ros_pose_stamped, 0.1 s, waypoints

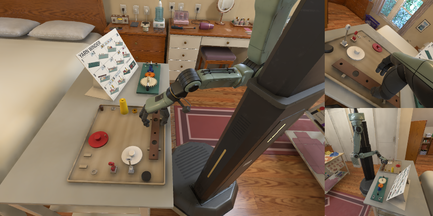R 134 325 75, 0 0 -100, 46 89 0, 50, tips 19 22 149, 31 90 150, 8 91 150, -13 48 80. Base. Camera -282 526 630, 62 -35 -70, -45 -89 5
pose: {position: {x: 0.1336, y: 0.3247, z: 0.0748}, orientation: {x: 0.239, y: 0.971, z: -0.001, w: 0.001}}
gripper: {position: 0.0496}
thumb: {thumb_x: 0.0194, thumb_y: 0.0219, thumb_z: 0.1487}
index: {index_x: 0.0306, index_y: 0.0903, index_z: 0.1500}
middle: {middle_x: 0.0083, middle_y: 0.0908, middle_z: 0.1497}
ring: {ring_x: -0.0133, ring_y: 0.0484, ring_z: 0.0795}
base: {forward: 0.0000, left: 0.0000, turn_left: 0.000}

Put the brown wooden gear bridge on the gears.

pose: {position: {x: 0.1323, y: 0.3246, z: 0.0653}, orientation: {x: 0.238, y: 0.971, z: 0.001, w: -0.002}}
gripper: {position: 0.0492}
thumb: {thumb_x: 0.0194, thumb_y: 0.0228, thumb_z: 0.1487}
index: {index_x: 0.0304, index_y: 0.0896, index_z: 0.1500}
middle: {middle_x: 0.0083, middle_y: 0.0905, middle_z: 0.1495}
ring: {ring_x: -0.0132, ring_y: 0.0486, ring_z: 0.0787}
base: {forward: 0.0000, left: -0.0001, turn_left: 0.000}
